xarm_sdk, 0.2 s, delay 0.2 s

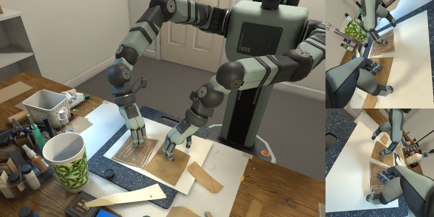R 627 -239 785, -7 -12 -99, 50 86 -14, 52, tips 12 7 105, 18 72 105, 4 71 105, -11 72 102. L 613 -92 784, -8 6 -100, -81 58 10, 51, tips 13 -7 105, 17 -71 105, 3 -71 105, -11 -72 102. Camera 1060 101 1307, -69 -39 -60, -49 87 1
right.set_servo_cartesian([626.8, -238.7, 784.9, -171.9, 0.3, 149.8])
right.set_gripper_position(545)
right.move_thumb(12.5, 7.3, 104.7)
right.move_index(17.9, 71.6, 105.2)
right.move_middle(3.7, 71.5, 105.1)
right.move_ring(-10.5, 72.0, 102.2)
left.set_servo_cartesian([613.1, -91.9, 783.5, 174.5, 0.1, -125.9])
left.set_gripper_position(538)
left.move_thumb(12.5, -7.4, 104.7)
left.move_index(17.4, -70.8, 105.4)
left.move_middle(3.4, -71.0, 105.1)
left.move_ring(-10.7, -71.9, 102.0)

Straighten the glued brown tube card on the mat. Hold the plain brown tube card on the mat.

right.set_servo_cartesian([617.9, -244.8, 783.3, -171.8, 0.1, 148.6])
right.set_gripper_position(546)
right.move_thumb(12.6, 7.4, 104.7)
right.move_index(18.5, 72.1, 105.3)
right.move_middle(2.7, 72.5, 106.1)
right.move_ring(-10.5, 72.2, 102.2)
left.set_servo_cartesian([612.4, -91.0, 780.7, 174.1, 0.1, -126.0])
left.set_gripper_position(557)
left.move_thumb(12.6, -7.5, 104.7)
left.move_index(18.4, -72.8, 105.3)
left.move_middle(2.5, -73.0, 105.1)
left.move_ring(-10.6, -72.1, 102.0)
